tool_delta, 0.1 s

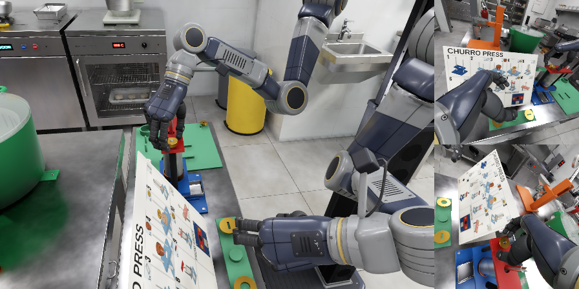R -96 390 549, 0 100 0, -48 0 -88, 42, tips 17 17 124, 24 74 125, 6 73 125, -10 41 63, -22 40 57. L 92 392 314, -20 67 72, 96 0 27, 59, tips 15 -9 124, 23 -84 125, 6 -84 125, -10 -41 66, -21 -39 60. Base. Camera 643, 2 59 81, 100 -4 0

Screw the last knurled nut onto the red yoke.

R498500501500500499497t499503500i500499500m500499500r500500502l500500502 L500499501500500500499t500501500i500500500m500499500r500500500l500500500 B500500500
